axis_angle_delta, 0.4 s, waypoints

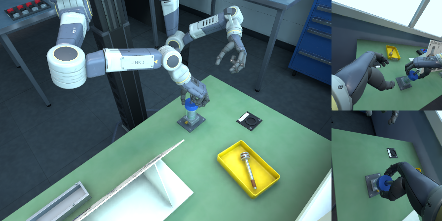R 470 -20 113, -12 -11 -99, 68 71 -17, 46, tips 13 14 124, 24 75 125, 7 76 124, -10 43 56, -22 42 51. L 472 171 187, 0 -82 -57, -100 1 0, 58, tips 15 -10 124, 24 -83 125, 7 -83 125, -10 -40 66, -21 -39 60. Base. Camera 901 -481 751, -54 41 -73, 66 75 -7

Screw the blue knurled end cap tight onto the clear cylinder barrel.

right position: 0.1 -0.1 -0.1; rotation: -0.01 0.01 -1.00 45.9; gripper: 3.2; thumb: 0.4 3.5 -0.9; index: -0.2 -1.5 -0.3; middle: 0.0 -1.6 -0.4; ring: 0.0 -0.1 0.0; little: 0.1 0.0 0.0
left position: 0.0 0.0 0.0; rotation: 0.99 -0.13 0.05 0.7; gripper: 5.7; thumb: 0.0 0.0 0.0; index: 0.0 0.0 0.0; middle: 0.0 0.1 0.1; little: 0.0 0.0 0.0
base: 0.0 0.0 0.0
